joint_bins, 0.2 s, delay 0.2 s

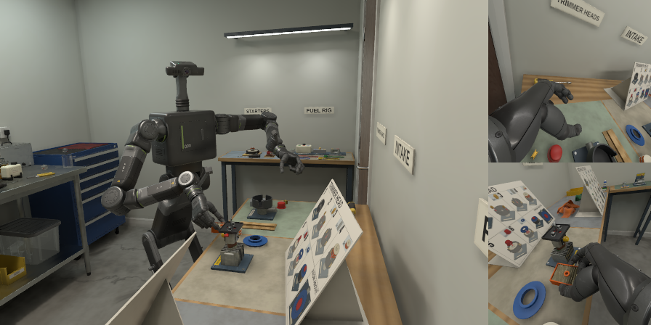R joints 16 37 -32 118 -4 -74 115, 507 -226 965, 60 40 -70, 56 -83 0, 27, tips 15 18 124, 15 75 125, 6 44 67, -10 41 59, -22 41 54. L joints 87 86 -110 130 11 -28 142, 441 261 1063, 41 -71 -57, -87 -50 0, 55, tips 15 -12 125, 24 -82 126, 7 -82 125, -10 -41 66, -21 -39 59. Torso joints 384. Base. Camera 1368 -949 1420, -70 69 -20, 71 71 -3

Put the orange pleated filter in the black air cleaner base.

142 145 136 130 173 139 103 31 128 128 128 128 128 128 128 128 128 128 128 128 128 128 128 128 128 128 128 128 128 128 145 128 128 128 128 128 128 128 128 128 128 128 128 128 128 128 128 128 128 128
